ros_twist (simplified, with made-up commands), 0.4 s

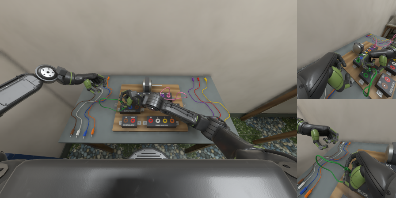R 392 159 96, -19 76 -62, 97 24 0, 0, tips 15 36 106, 21 57 109, 6 45 62, -10 43 56, -22 42 51. L 441 250 151, -25 -54 -81, -91 42 0, 12, tips 17 -28 106, 18 -66 108, 6 -44 74, -10 -40 66, -21 -39 59. Base. Head 0 56. Camera 93 2 582, 56 0 -83, 0 -100 0

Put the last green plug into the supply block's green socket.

right_twist: {linear: {x: -0.001, y: -0.001, z: -0.014}, angular: {x: 0.02, y: 0.00, z: 0.00}}
right_gripper: {position: 0.000}
right_thumb: {thumb_x: 0.000, thumb_y: 0.004, thumb_z: 0.001}
right_index: {index_x: 0.001, index_y: -0.005, index_z: -0.002}
right_middle: {middle_x: 0.000, middle_y: 0.000, middle_z: 0.000}
right_ring: {ring_x: 0.000, ring_y: 0.000, ring_z: 0.000}
right_little: {little_x: 0.000, little_y: 0.000, little_z: 0.000}
left_twist: {linear: {x: 0.000, y: 0.000, z: 0.000}, angular: {x: 0.00, y: 0.00, z: 0.00}}
left_gripper: {position: 0.013}
left_thumb: {thumb_x: 0.000, thumb_y: 0.000, thumb_z: 0.000}
left_index: {index_x: 0.000, index_y: 0.000, index_z: 0.000}
left_middle: {middle_x: 0.000, middle_y: 0.000, middle_z: 0.000}
left_ring: {ring_x: 0.000, ring_y: 0.000, ring_z: 0.000}
left_little: {little_x: 0.000, little_y: 0.000, little_z: 0.000}
cmd_vel: {linear: {x: 0.000, y: 0.000}, angular: {z: 0.000}}
head: {pan: 0.00, tilt: 0.00}
